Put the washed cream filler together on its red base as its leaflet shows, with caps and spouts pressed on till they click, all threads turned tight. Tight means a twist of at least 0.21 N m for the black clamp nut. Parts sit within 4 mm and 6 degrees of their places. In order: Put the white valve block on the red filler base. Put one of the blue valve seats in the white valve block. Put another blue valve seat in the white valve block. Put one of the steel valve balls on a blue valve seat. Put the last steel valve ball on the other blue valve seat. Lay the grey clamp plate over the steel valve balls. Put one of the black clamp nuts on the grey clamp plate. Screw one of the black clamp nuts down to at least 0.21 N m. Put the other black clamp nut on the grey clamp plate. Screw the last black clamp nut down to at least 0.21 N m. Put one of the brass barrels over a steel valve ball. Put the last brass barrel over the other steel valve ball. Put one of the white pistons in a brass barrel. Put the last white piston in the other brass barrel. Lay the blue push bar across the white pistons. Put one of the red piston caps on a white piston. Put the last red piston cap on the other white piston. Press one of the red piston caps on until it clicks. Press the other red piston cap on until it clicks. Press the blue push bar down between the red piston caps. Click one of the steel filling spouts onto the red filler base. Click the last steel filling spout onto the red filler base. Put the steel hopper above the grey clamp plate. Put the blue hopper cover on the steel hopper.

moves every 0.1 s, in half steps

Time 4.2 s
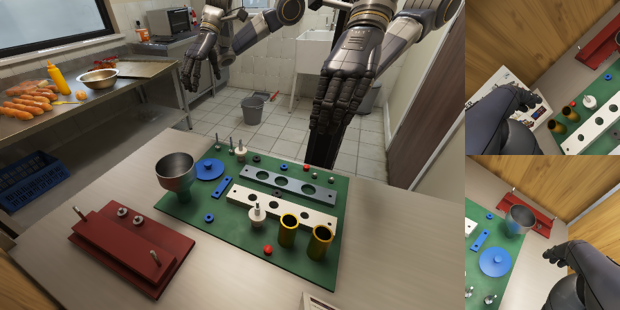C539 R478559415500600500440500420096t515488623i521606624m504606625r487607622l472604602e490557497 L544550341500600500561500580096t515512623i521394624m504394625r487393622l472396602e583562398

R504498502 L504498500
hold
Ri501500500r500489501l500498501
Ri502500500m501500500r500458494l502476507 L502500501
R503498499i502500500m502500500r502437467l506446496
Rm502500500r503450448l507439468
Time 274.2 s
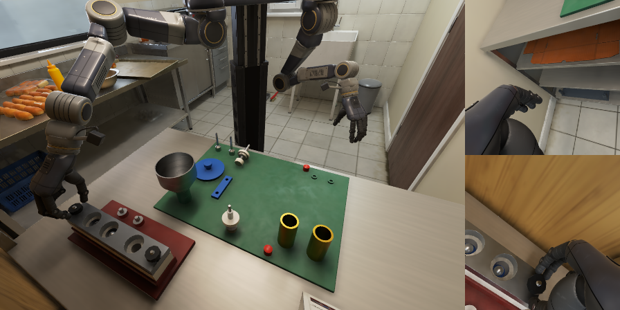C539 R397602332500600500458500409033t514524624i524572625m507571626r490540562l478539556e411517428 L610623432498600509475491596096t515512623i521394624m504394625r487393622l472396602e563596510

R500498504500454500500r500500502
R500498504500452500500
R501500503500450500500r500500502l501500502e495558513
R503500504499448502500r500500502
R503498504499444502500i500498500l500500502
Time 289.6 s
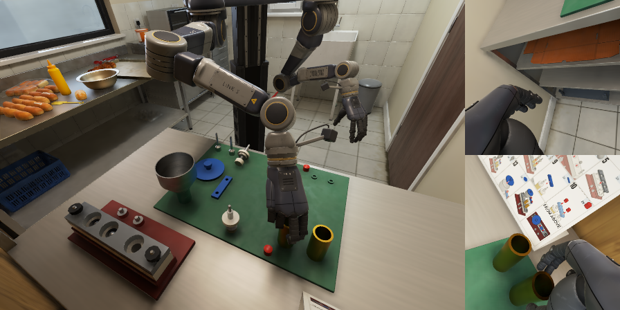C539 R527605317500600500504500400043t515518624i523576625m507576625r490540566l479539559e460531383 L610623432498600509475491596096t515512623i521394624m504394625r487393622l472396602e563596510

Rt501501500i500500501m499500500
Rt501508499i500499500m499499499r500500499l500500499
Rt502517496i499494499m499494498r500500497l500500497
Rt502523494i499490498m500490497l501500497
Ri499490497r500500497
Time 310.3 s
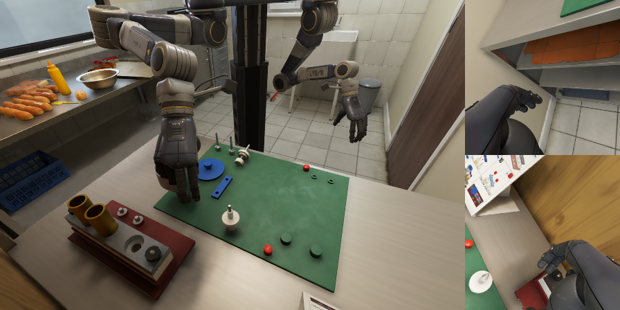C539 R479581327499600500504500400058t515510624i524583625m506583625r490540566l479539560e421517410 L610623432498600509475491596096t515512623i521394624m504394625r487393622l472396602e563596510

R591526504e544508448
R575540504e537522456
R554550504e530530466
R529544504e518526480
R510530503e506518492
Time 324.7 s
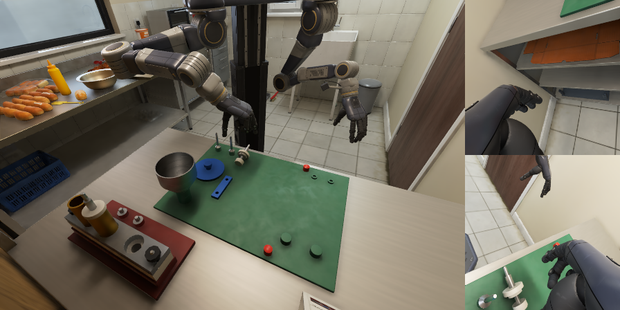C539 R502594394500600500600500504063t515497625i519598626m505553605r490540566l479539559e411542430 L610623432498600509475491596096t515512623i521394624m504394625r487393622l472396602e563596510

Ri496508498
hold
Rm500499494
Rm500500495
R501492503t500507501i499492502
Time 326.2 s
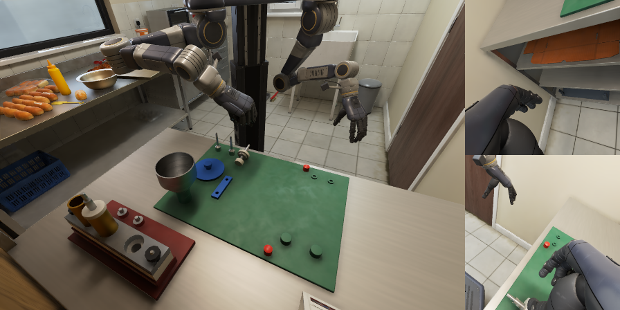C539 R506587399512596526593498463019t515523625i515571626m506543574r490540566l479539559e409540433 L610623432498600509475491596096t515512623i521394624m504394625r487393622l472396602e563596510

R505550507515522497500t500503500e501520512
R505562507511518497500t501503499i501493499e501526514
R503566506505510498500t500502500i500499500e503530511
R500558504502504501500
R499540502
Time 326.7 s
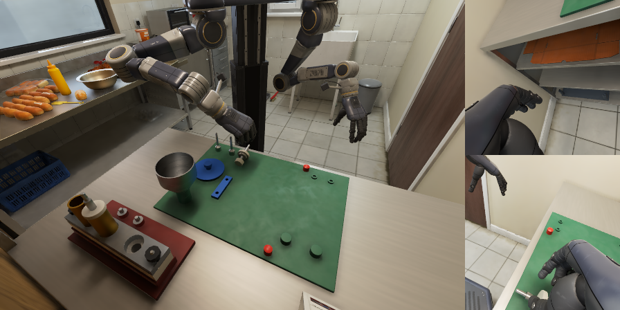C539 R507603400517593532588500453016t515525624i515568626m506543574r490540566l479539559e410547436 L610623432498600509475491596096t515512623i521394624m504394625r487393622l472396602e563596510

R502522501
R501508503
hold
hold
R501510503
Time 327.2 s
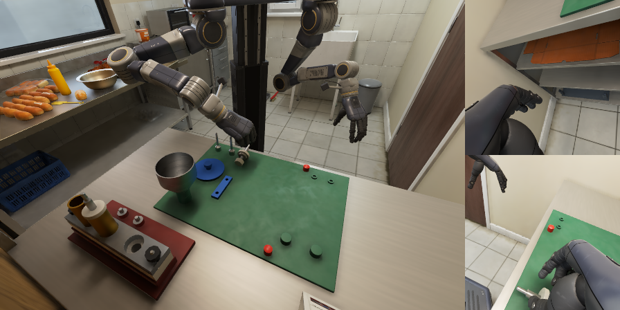C539 R507605400516594531588500453016t515525625i515569626m506543574r490540566l479539559e410548436 L610623432498600509475491596096t515512623i521394624m504394625r487393622l472396602e563596510

R502522501
R502536501
R500546500500498500500
R500540500
R501524503
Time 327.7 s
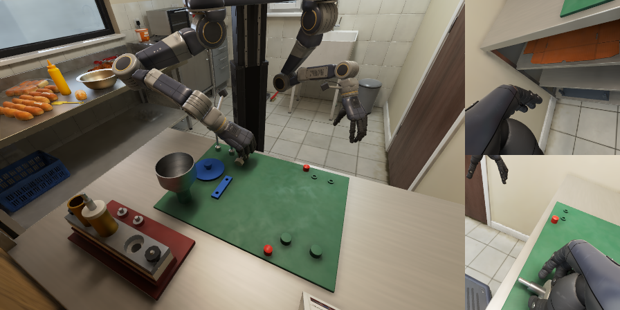C539 R507615400516593532589500454016t515525625i515569626m506543574r490540566l479539559e412554436 L610623432498600509475491596096t515512623i521394624m504394625r487393622l472396602e563596510

R501510503
hold
hold
Rt500504500i500495500
Rt500505500i500494500
R499498502t500505500i500494500
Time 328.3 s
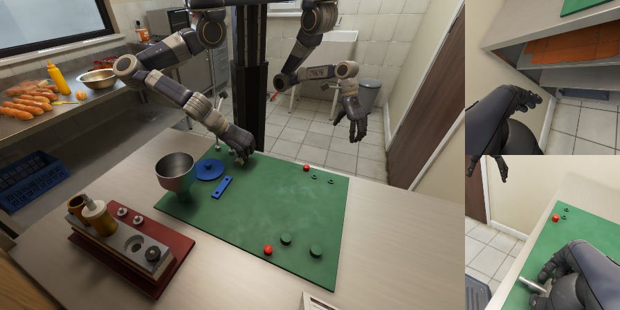C539 R507616400516593532589500454010t515529625i515564626m506543574r490540566l479539559e412555436 L610623432498600509475491596096t515512623i521394624m504394625r487393622l472396602e563596510

Rt500505500i500493500
Rt500504500i500493500
Rt500505500i501493500
Rt500501500
Rt500506498i501493497r500500499
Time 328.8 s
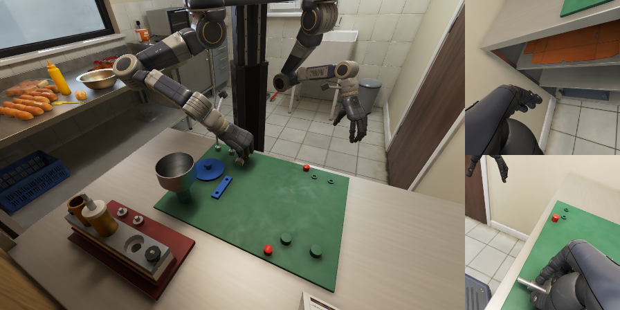C539 R507616400516593532589500454004t515532625i516558627m506543574r490540566l479539559e412554437 L610623432498600509475491596096t515512623i521394624m504394625r487393622l472396602e563596510

Rt501512496i502488495m500500497r500500497l500500497
Rt502516494i502486494
Rm500500497r500500497
Rt502515495m500500497r500500497l501501498
Ri503486495m500500497l501501498
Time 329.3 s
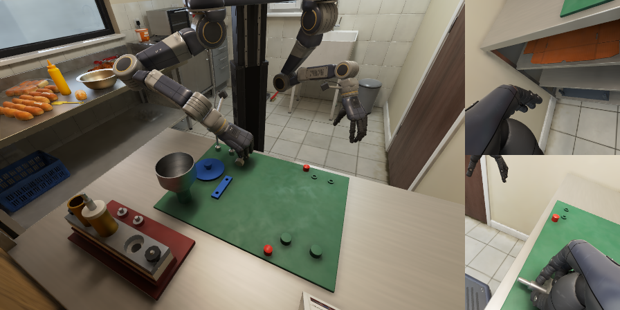C539 R507616400516593532589500454002t515533624i516557626m506544570r490540561l479540556e412554437 L610623432498600509475491596096t515512623i521394624m504394625r487393622l472396602e563596510

Rm500500497r500500497l501501498
Rm500500497l500500498
Rm500500497r500501497l500500498
R498490499495500502500e496488498
R497480494492500502500i501485494m500500497r500501498l500501498e494478494
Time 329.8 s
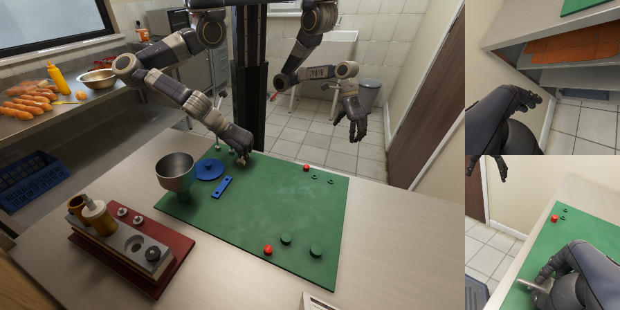C539 R506615399515594530589500454002t515534624i518557626m506544566r490541558l479540553e412553436 L610623432498600509475491596096t515512623i521394624m504394625r487393622l472396602e563596510

R494476490490500506500e494478494
R493474487487500507500e494476494
R491474484486500506500t503515496m500501498r500501499l500501499e495478497
R492476482487500507500
R489480478487500507500
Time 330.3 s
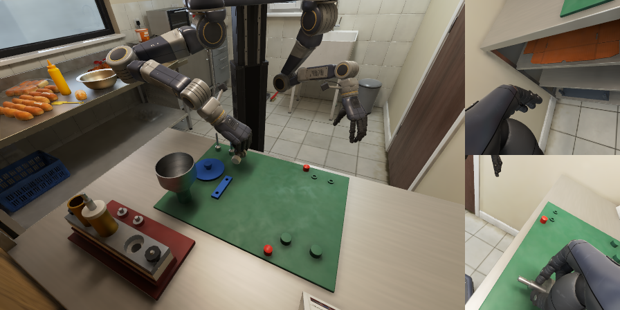C539 R504609394510598519589500454002t515534624i516557626m506545562r490542556l478542551e410547435 L610623432498600509475491596096t515512623i521394624m504394625r487393622l472396602e563596510

R489484478487500507500r499501499
R487488477487500507500
R487492477487500507500
R487494477487500507500
R490498481488500505500
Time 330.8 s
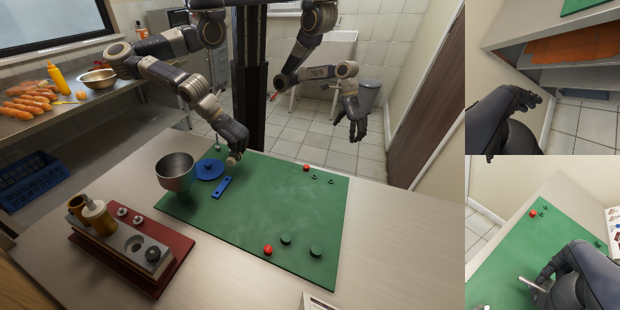C539 R500607386504600507589500454002t516534624i516557626m506545562r490543556l478542551e410544434 L610623432498600509475491596096t515512623i521394624m504394625r487393622l472396602e563596510

R492500485491500504500
R494500490494500503500
R496500495
R498500499497500501500
R501498503
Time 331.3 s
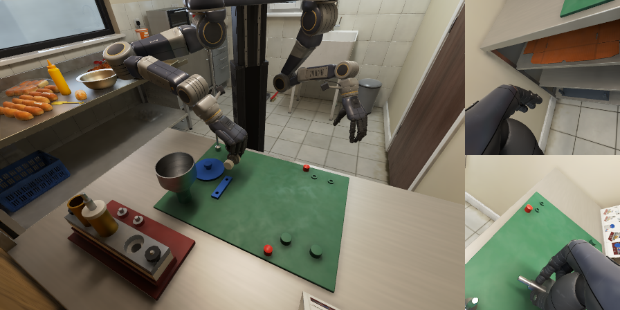C539 R499607384502600503589500454002t516534624i516557626m506545562r490543556l478542551e410544434 L610623432498600509475491596096t515512623i521394624m504394625r487393622l472396602e563596510

hold
hold
R505494496501502498500
R511490488504506497500
R524496472508516493500
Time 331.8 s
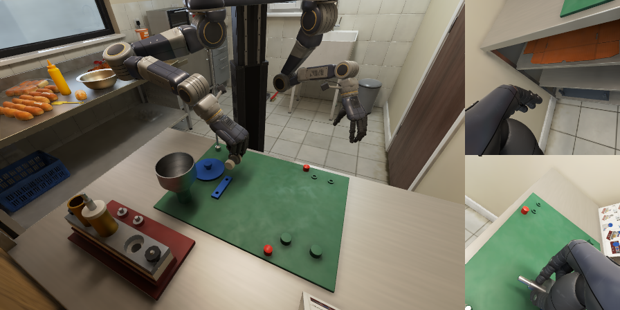C539 R500606382503600505587499451002t516534624i516557626m506545562r490543556l478542551e410544433 L610623432498600509475491596096t515512623i521394624m504394625r487393622l472396602e563596510

R536504454510524490500
R545508442513530489500e529524445
R547510439514532487500e534524446
R547510439514532487500e535528451
R546510440512530486500e538528455
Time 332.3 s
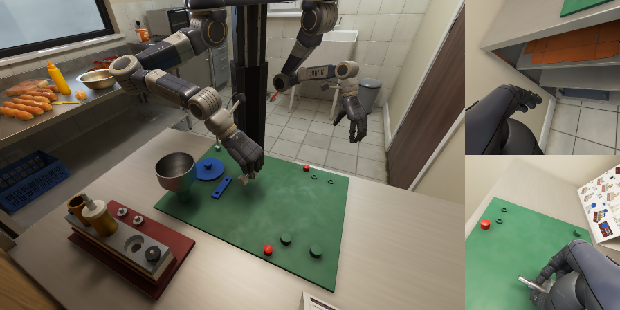C539 R513609366518597515570498428002t516534624i516557626m506545562r490543556l478542551e418551419 L610623432498600509475491596096t515512623i521394624m504394625r487393622l472396602e563596510

R546510440512530486500e539526457
R542512443512530486500e542526459
R533520459510524490500
R519524476506514494500
R507522490501506498500
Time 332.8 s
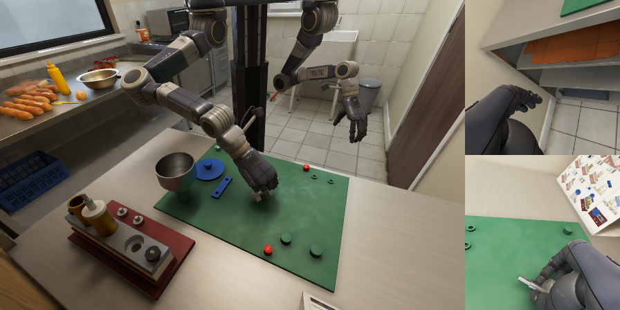C539 R522614354530593520554500416002t516534624i516557626m506545562r490543556l478542551e427558410 L610623432498600509475491596096t515512623i521394624m504394625r487393622l472396602e563596510

R501518498t502511496i502489496
R501510503t500504499i500496499
Rt500499500i500501500
Rt500498500i500502500
Rt500497500i500503500
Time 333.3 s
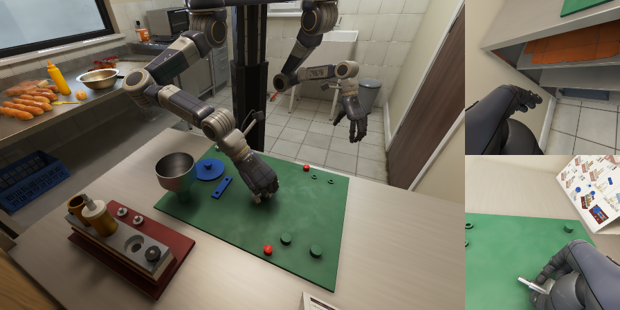C539 R522616354530593519553500415006t516531625i516559626m506545562r490543556l478542551e428559411 L610623432498600509475491596096t515512623i521394624m504394625r487393622l472396602e563596510

Rt500496500i499504500
Rt500493500i499509500m500499505r500500503l501498503
Rt500496500m500499504r500499503l500499503
Rm500499507r500498507l500499504
Rm500500504r500500504l500499502
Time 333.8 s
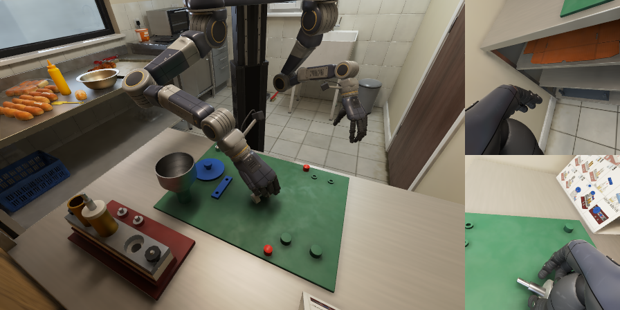C539 R522616354530593519553500415015t515526625i515568626m506543568r490541561l478541555e428559411 L610623432498600509475491596096t515512623i521394624m504394625r487393622l472396602e563596510

Rr500499503l501497504
Rm500500502r500500502l501499504
R501500503499500502500m500500502r500500502
R503498504494500511500m500500502r500500502l501500502
R504498505488500518500m500500502r500500502
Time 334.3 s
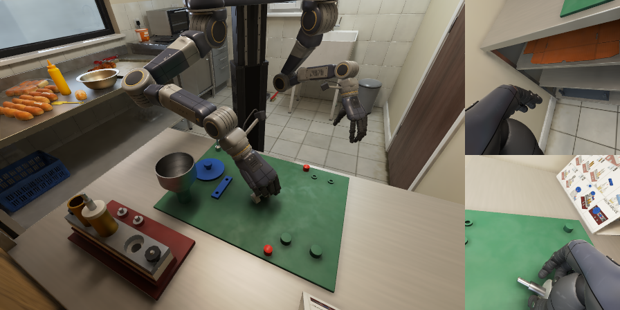C539 R522616354525595516553500415015t515526625i515569626m506543571r490541565l479539559e428559410 L610623432498600509475491596096t515512623i521394624m504394625r487393622l472396602e563596510

R504498505484500525500m500500502l500500501
R506498506482500529500m500500502
R508496506479500530500m500500502r500499501e523486469
R508498506479500530500
R506498506481500531500
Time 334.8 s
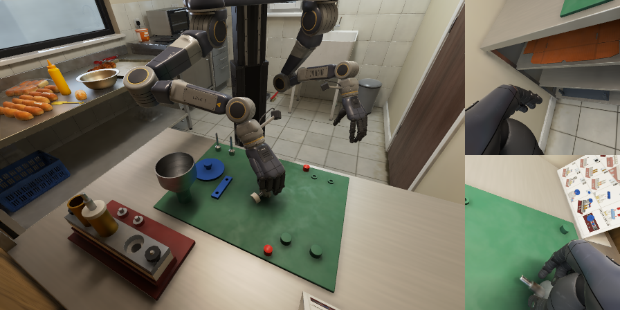C539 R523616354502600501553500415015t515526625i515569626m506543574r490540566l478539560e434555403 L610623432498600509475491596096t515512623i521394624m504394625r487393622l472396602e563596510

R506498506481500531500
R506498506481500531500
R506500506481500531500
R507500504481500531500e548490467
R506502506481500531500e552490467
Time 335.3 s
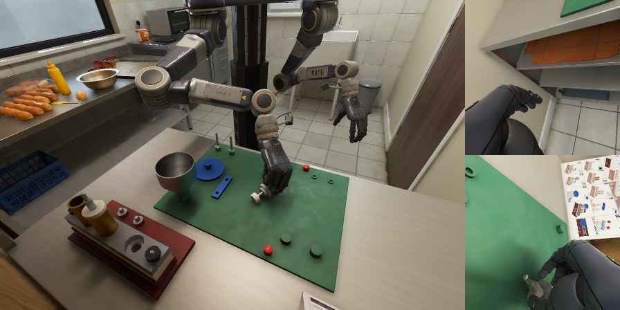C539 R523616355473595483553500415015t515526625i515569626m506543574r490540566l478539560e445554394 L610623432498600509475491596096t515512623i521394624m504394625r487393622l472396602e563596510

R506502506479500530500e555494470
R506502506479500530500e557498474
R504502505482500529500e558496477
R504502505482500529500
R504502505483500527500
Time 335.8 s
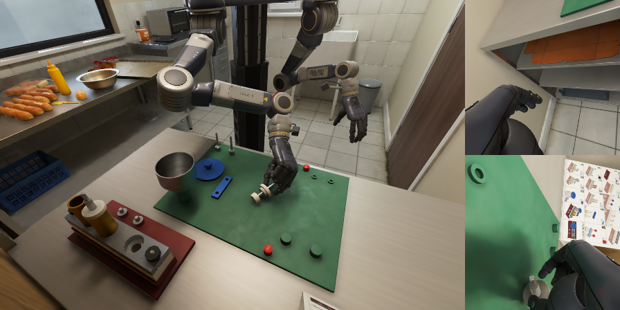C539 R524616355447577466553500415015t515526625i515569626m506543574r490540566l478539560e460553387 L610623432498600509475491596096t515512623i521394624m504394625r487393622l472396602e563596511

R504502505485500524500
hold
R501500503498500504500
hold
hold
R499498502
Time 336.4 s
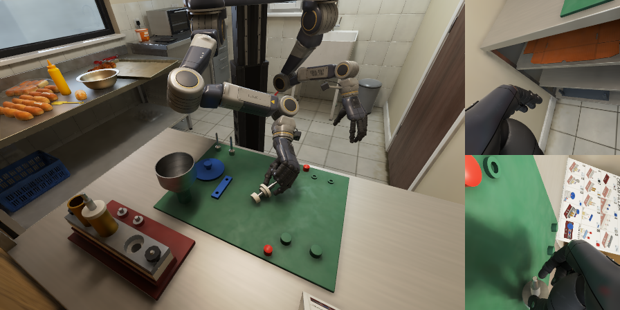C539 R524616355440571462553500415015t515526625i515569626m506543574r490540566l478539560e467554386 L610623432498600509475491596096t515512623i521394624m504394625r487393622l472396602e563596511

hold
R499500506
R500500509t500505500i500494500
Rt500506500i500493500
R501500503i500493500
Rt500505500i501492500
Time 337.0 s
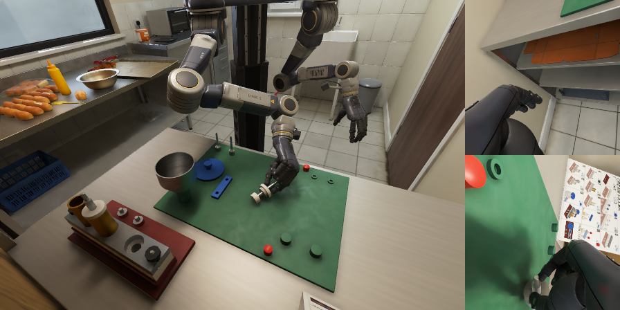C539 R524617356440571462553500415007t516531625i515562626m506543574r490540566l478539560e467554386 L610623432498600509475491596096t515512623i521394624m504394625r487393622l472396602e563596510

Rt500505500i501493500
Rt500505500i501492500
Rt500504499i501494498
Rt500509497i501489496m500500498r500501498l501500498
Rt501515494i502485493m500500497r500500497
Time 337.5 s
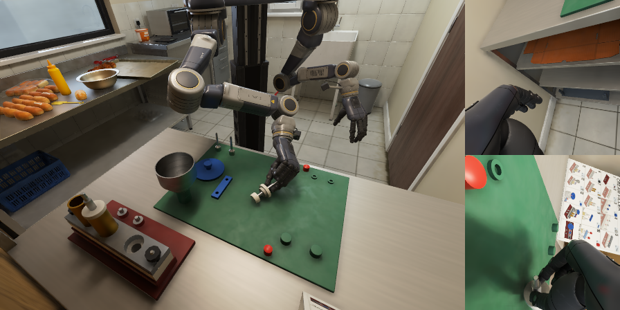C539 R524617356440571462553500415003t515532625i516557626m506543574r490540566l479539560e467554386 L610623432498600509475491596096t515512623i521394624m504394625r487393622l472396602e563596510

Rt501516494m500500497r500500497l501500497
Rt502517494i503484494m500500497r500500497
Rt502516495m500500497r500500497l501500497
Rm500500497r500500497
hold
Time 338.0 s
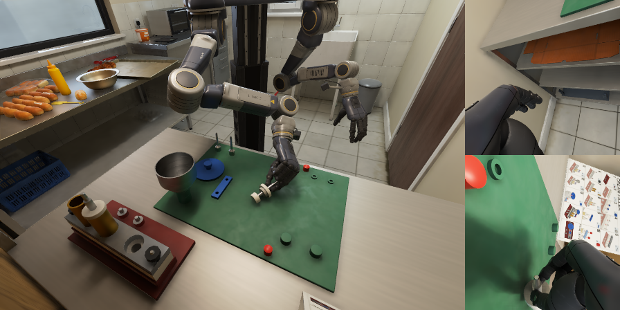C539 R524617356440571462553500415002t515533624i517557626m506543569r490540561l479539555e467554386 L610623432498600509475491596096t515512623i521394624m504394625r487393622l472396602e563596510

Rm500500497r500501497l500500498
R499498502
R494490499507500490500
R490480497513500480500m500500497r500501498l500501498
R485474494517500473500
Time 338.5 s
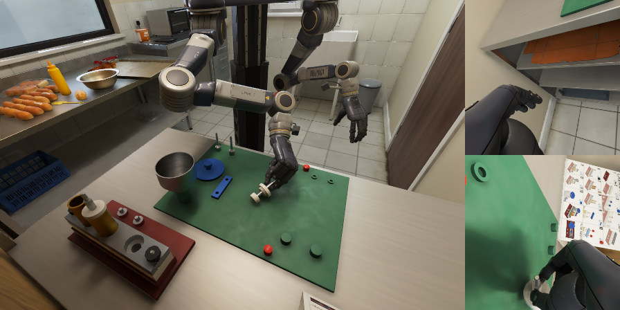C539 R523614355448579467553500415002t515533624i517557626m506544565r490541557l479540552e461553387 L610623432498600509475491596096t515512623i521394624m504394625r487393622l472396602e563596510

R484474491519500469500e429484518
R482476491520500467500m500501499r499501499l500501499e428484525
R482478491522500468500
R482482491522500468500
R481482490522500468500
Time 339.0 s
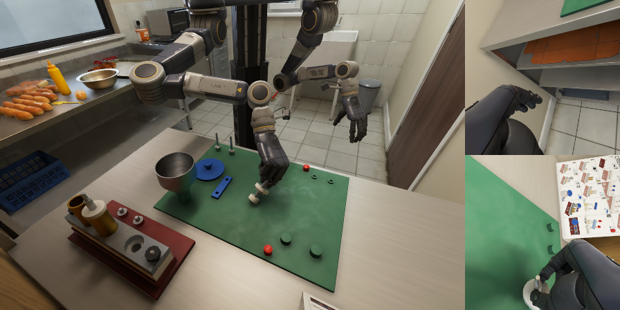C539 R519609353474595485553501415002t515533624i517557626m506545563r490542556l478541551e442550394 L610623432498600509475491596096t515512623i521394624m504394625r487393622l472396602e563596511

R479484489520500467500
R477486488520500467500e447496540
R477488488522500468500
R478490486522500468500
R478492486520500467500
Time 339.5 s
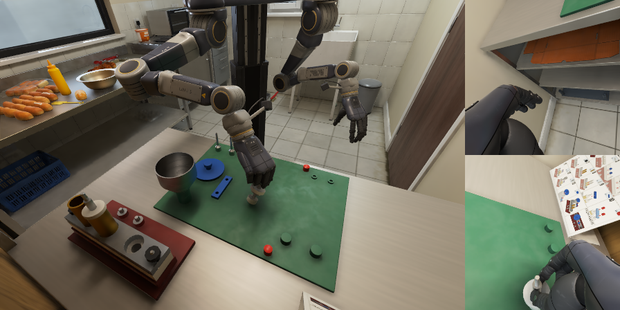C539 R514607350504600505554502416002t515533624i517557626m506545563r490542556l478541551e429550405 L610623432498600509475491596096t515512623i521394624m504394625r487393622l472396602e563596510

R477496488520500467500
R477498488522500467500
R477500488522500467500
R477500488520500467500
R479502489519500469500t503516495r500501499l500501500
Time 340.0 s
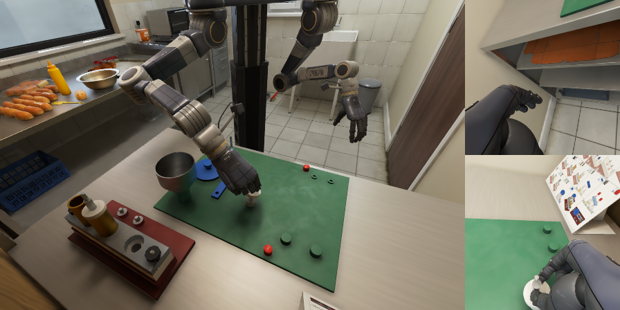C539 R509606346534591523554501416002t515533624i517557626m506545563r490542556l478541551e425558414 L610623432498600509475491596096t515512623i521394624m504394625r487393622l472396602e563596510

R482500491518500471500
R486500492516500475500
R490500497510500485500e506512501
hold
R501498503
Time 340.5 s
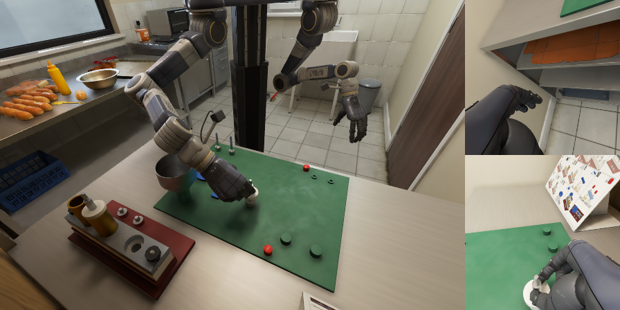C539 R506606345548582532554501416002t516533624i517557626m506545563r490543556l478542551e426564416 L610623432498600509475491596096t515512623i521394624m504394625r487393622l472396602e563596510

hold
R501496503
R501486503
R501472503
R499450502
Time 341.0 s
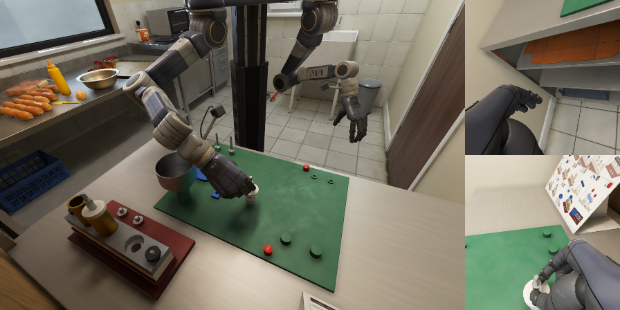C539 R507602345547582532554501416002t516533624i517557626m506545563r490543556l478542551e426563416 L610623432498600509475491596096t515512623i521394624m504394625r487393622l472396602e563596510

R497430501
R493418501500502500500e484456491
R485414499500504500500e480450494
R474414497500506500500e480454499
R465418497500508500500e482462504
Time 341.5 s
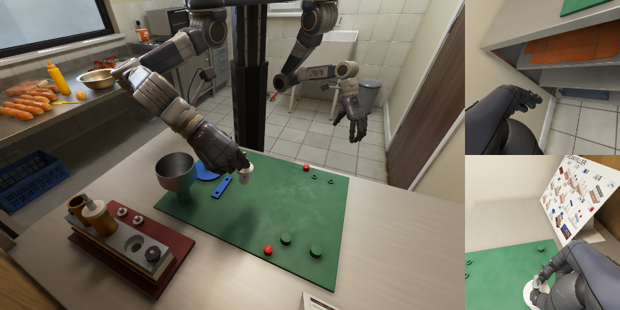C539 R502580344548582530551501414002t516533624i517557626m506545563r490543556l478542551e421552415 L610623432498600509475491596096t515512623i521394624m504394625r487393622l472396602e563596511

R451424494500510500500e479464514
R438432492500514500500e479468518
R425444487500518500500e477472526
R415458486498520499500e477478531
R408472485498520499500e478488536
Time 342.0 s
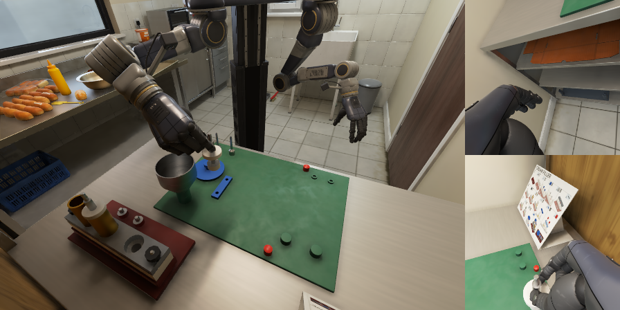C539 R482565340553582521537501407002t516533624i517557626m506545563r490543556l478542551e415543421 L610623432498600509475491596096t515512623i521394624m504394625r487393622l472396602e563596511

R404482485500522500500e482492533
R400488483500524500500e485492528
R399492485500524500500e487496529
R399494485500522500500e490496522
R399494485499522502500e492494519
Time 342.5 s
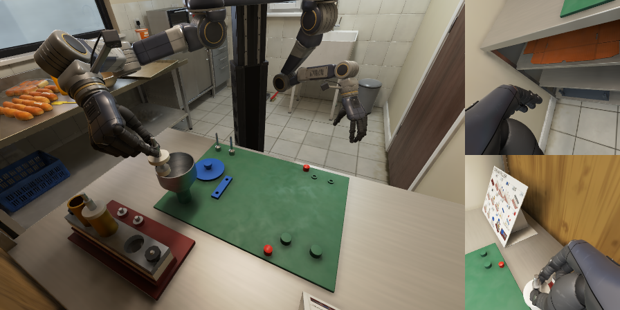C539 R454563334556582509516501401002t516533624i517557626m506545563r490543556l478542551e411542429 L610623432498600509475491596096t515512623i521394624m504394625r487393622l472396602e563596510

R402494484499524502500e493494517
R402492484500524500500e494488511
R402492484498524499500e496490507
R402492484497524501500e498492504
R401498485499524502500e499490497
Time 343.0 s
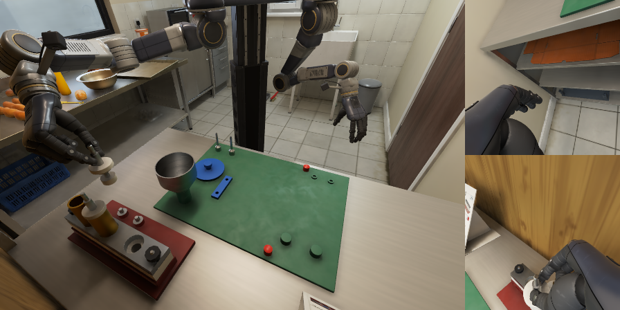C539 R427562329557582496493500400002t516533624i517557626m506545563r490543556l478542551e410539432 L610623432498600509475491596096t515512623i521394624m504394625r487393622l472396602e563596510

R406502486500522500500e502490488
R416514487500520500500e506500489
R433526489499518502500e504506488
R460528494499510502500e505510496
R487522500499504502500e503512499
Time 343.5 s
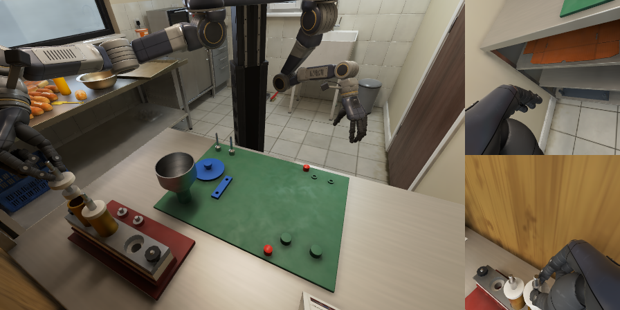C539 R409567325556582488479500402002t516533624i517557626m506545563r490543556l478542551e410539429 L610623432498600509475491596096t515512623i521394624m504394625r487393622l472396602e563596510

R499512502e502508501
Re500502500
hold
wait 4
R503496504
hold
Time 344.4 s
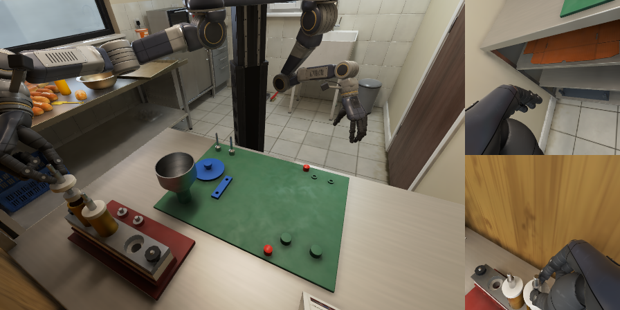C539 R409569325555582487478499402002t516533624i517557626m506545563r490543556l478542551e411540429 L610623432498600509475491596096t515512623i521394624m504394625r487393622l472396602e563596510

hold
R504504502
R504510502
R504514502
R503512504
R503510504
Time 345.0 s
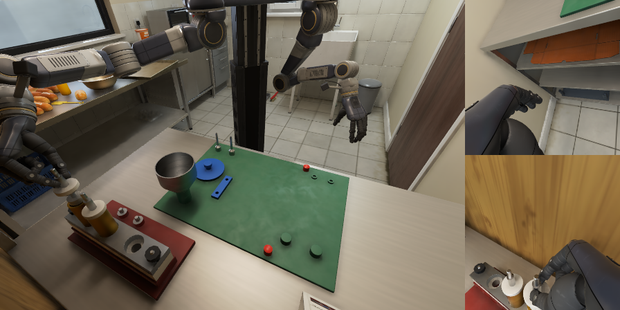C539 R409572325555582487478500402002t516533624i517557626m506545563r490543556l478542551e411542430 L610623432498600509475491596096t515512623i521394624m504394625r487393622l472396602e563596510

R501506503
R501502503
hold
hold
R501506503
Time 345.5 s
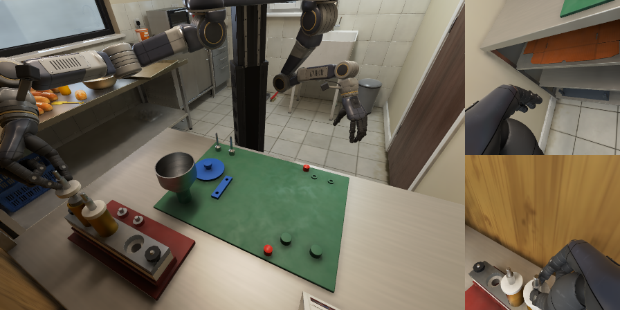C539 R409573325555582487478499402002t516533624i517557626m506545563r490543556l478542551e411543430 L610623432498600509475491596096t515512623i521394624m504394625r487393622l472396602e563596510

R501518503t504516495
R501528503
R501532503
R503528504
R503518504t501512497i501488496
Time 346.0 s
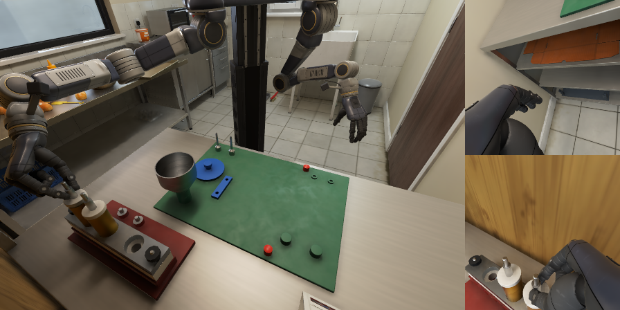C539 R409581325555582487478499402002t517533624i517557626m506545563r490543556l478542551e412547430 L610623432498600509475491596096t515512623i521394624m504394625r487393622l472396602e563596510

Rt500504499i500496499
Rt500499500i500501500
Rt500498500i500502500
R502498501t500497500i500503500
Rt500496500i500504500
